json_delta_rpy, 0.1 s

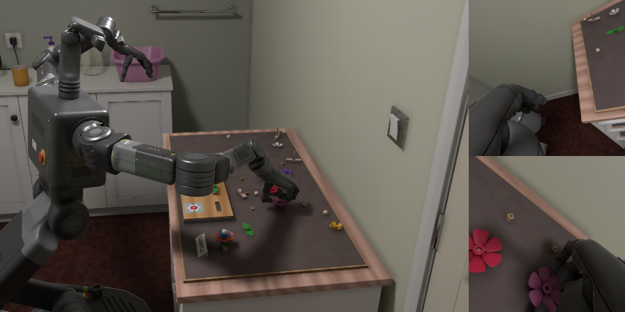R 547 -408 30, 0 0 -100, 91 -41 0, 28, tips 16 17 107, 16 77 107, 7 44 70, -10 41 63, -21 40 57. L 401 337 264, 0 0 -100, -100 0 0, 96, tips 15 12 123, 21 -106 124, 4 -106 125, -13 -107 122, -28 -104 102. Base. Camera -379 -1551 893, 50 75 -43, 84 -54 2

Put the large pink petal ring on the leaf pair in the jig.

{"right": {"position": {"x": -3.7, "y": 4.7, "z": 15.2}, "grip": 0.26}}
